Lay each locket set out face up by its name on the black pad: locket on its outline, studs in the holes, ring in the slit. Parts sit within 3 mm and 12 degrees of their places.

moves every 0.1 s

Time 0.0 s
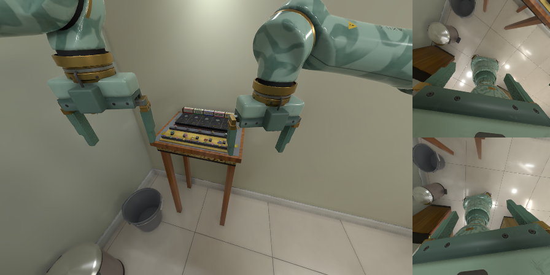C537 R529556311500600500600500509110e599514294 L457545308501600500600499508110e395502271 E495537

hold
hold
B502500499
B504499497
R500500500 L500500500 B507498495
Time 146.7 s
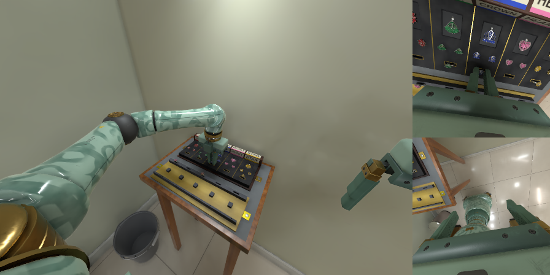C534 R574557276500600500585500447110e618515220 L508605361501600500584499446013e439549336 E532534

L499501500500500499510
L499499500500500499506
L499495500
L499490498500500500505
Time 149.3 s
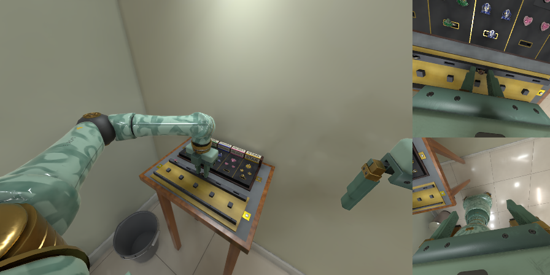C534 R574557276500600500585500447110e618515220 L497606345501600500584499446026e425548333 E532534

hold
hold
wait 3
L500494500
L500487500
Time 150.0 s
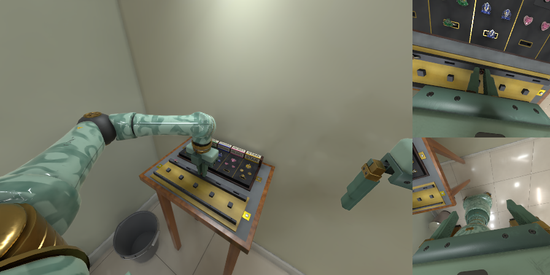C534 R574557276500600500585500447110e618515220 L497605345501600500584499446011e425547333 E532534

L498482503
L495481508
L489486518
L484491527
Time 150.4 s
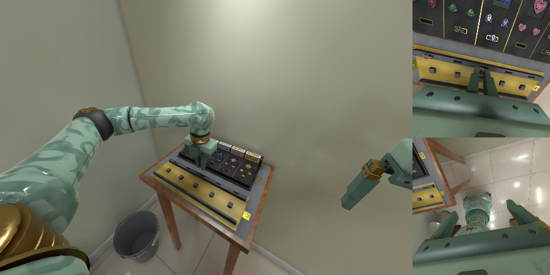C534 R574557276500600500585500447110e618515220 L495598349501600500584499446011e424544333 E532534

L480496534
L478499538
L477500539501499500500
L478500539
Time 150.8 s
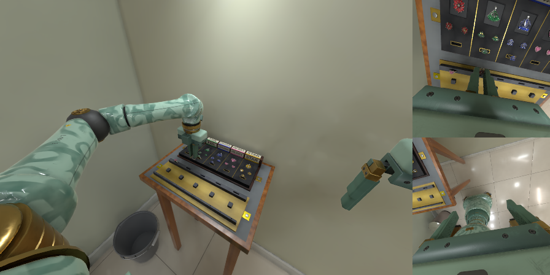C534 R574557276500600500585500447110e618515220 L486597364501600499584499446011e421545332 E532534

L480499536501500500500
L483500530
L487501523
L491502516
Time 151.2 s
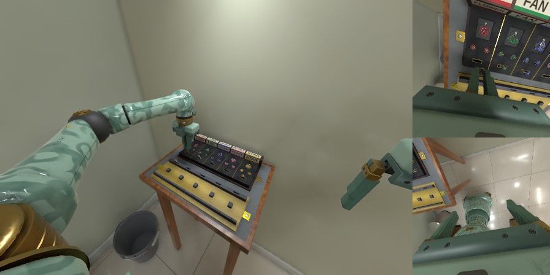C534 R574557276500600500585500447110e618515220 L479598377501600500584499446011e422546332 E532534

L495502508
L498502503
hold
hold
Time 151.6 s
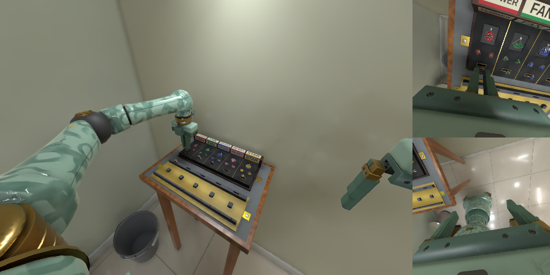C534 R574557276500600500585500447110e618515220 L478599380501600500584499446011e422546332 E532534

hold
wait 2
L500505499
L500510500
L500510500
